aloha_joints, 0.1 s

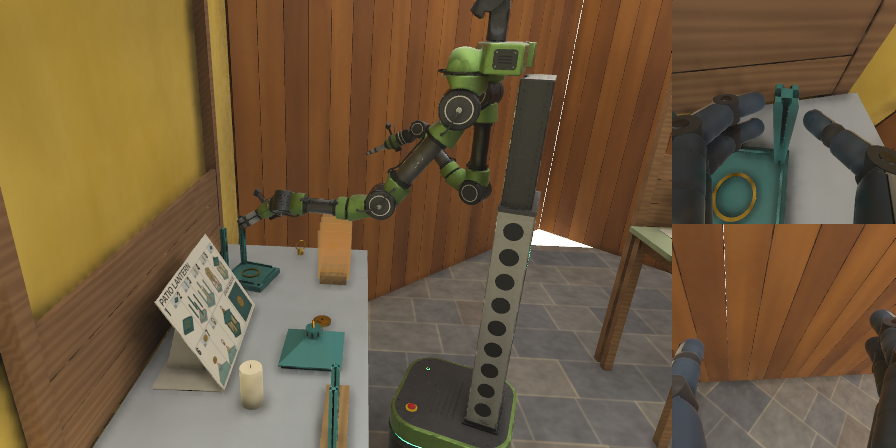R joints 18 -9 142 18 -75 74, 520 -381 398, 69 -62 -37, -52 -79 33, 126, tips 0 -75 146, 12 74 147, -12 74 147. L joints 10 28 61 58 -52 42, 823 278 204, 84 12 -54, 13 -99 -3, 30, tips 0 24 145, 12 -23 146, -12 -23 146. Torso joints 737. Base. Camera -174 1663 875, 38 -85 -37, -91 -42 2
[0.181, 0.494, 1.072, 1.007, -0.908, 0.732, 0.24, 0.000, 0.024, 0.145, 0.012, -0.023, 0.146, -0.012, -0.023, 0.146, 0.309, -0.159, 2.470, 0.310, -1.301, 1.292, 1.00, 0.000, -0.075, 0.146, 0.012, 0.074, 0.147, -0.012, 0.074, 0.147, 0.737, 0.000, 0.000, 0.000]

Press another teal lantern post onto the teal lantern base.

[0.182, 0.346, 1.405, 0.866, -0.947, 0.967, 0.33, 0.000, 0.030, 0.145, 0.012, -0.029, 0.146, -0.012, -0.028, 0.146, 0.308, -0.159, 2.469, 0.310, -1.300, 1.292, 1.00, 0.000, -0.075, 0.146, 0.012, 0.074, 0.147, -0.012, 0.074, 0.147, 0.737, 0.000, 0.000, 0.000]
